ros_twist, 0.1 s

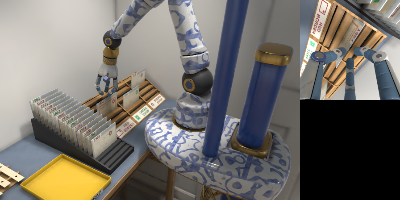R 476 13 187, 18 1 -98, 98 1 18, 19, tips 0 -18 147, 15 9 147, -15 9 147. Base. Camera -192 815 704, 42 -77 -47, -87 -49 3

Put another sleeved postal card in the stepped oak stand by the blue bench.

twist: {linear: {x: -0.113, y: 0.162, z: 0.078}, angular: {x: 0.00, y: 0.19, z: 0.00}}
gripper: {position: 0.018}
thumb: {thumb_x: 0.000, thumb_y: 0.000, thumb_z: 0.000}
index: {index_x: 0.000, index_y: 0.000, index_z: 0.000}
middle: {middle_x: 0.000, middle_y: 0.000, middle_z: 0.000}
cmd_vel: {linear: {x: 0.000, y: 0.000}, angular: {z: 0.00}}
